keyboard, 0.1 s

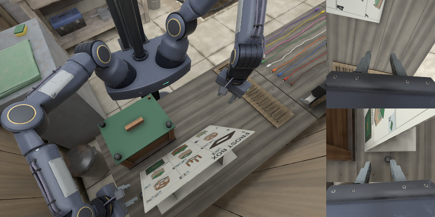R -183 661 -13, 35 90 27, 60 1 -80, 44. L 213 576 346, 0 100 0, -69 0 73, 44. Base. Camera 777, -8 88 46, 100 9 0

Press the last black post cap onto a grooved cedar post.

R> d6 f10 s2
